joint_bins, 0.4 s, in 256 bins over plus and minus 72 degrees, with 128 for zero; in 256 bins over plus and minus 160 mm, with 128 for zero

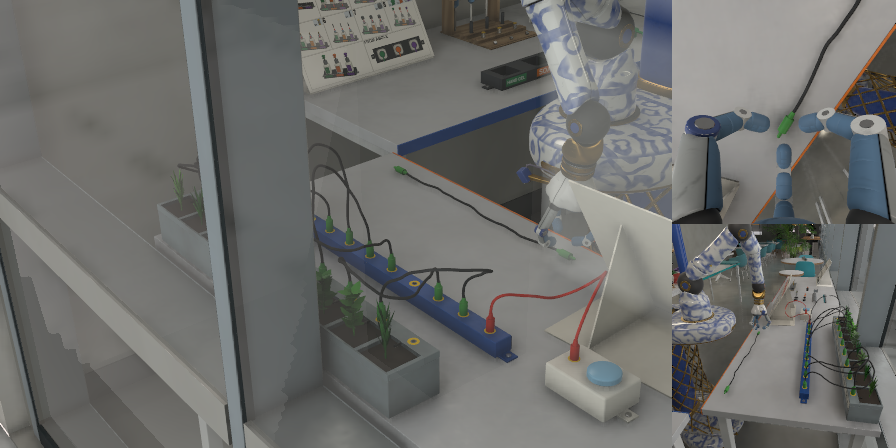R joints -4 43 38 130 117 -38 94, 332 164 38, 1 -18 -98, -100 0 -1, 36, tips 0 -26 133, 22 13 132, -23 13 133. Torso joints 577. Base. Camera 1644 1354 1013, -50 -73 -47, -81 59 -5

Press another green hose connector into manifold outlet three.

126 129 124 132 122 132 134 63 128 128 128 128 128 128 129 127 128 128 128 128 128
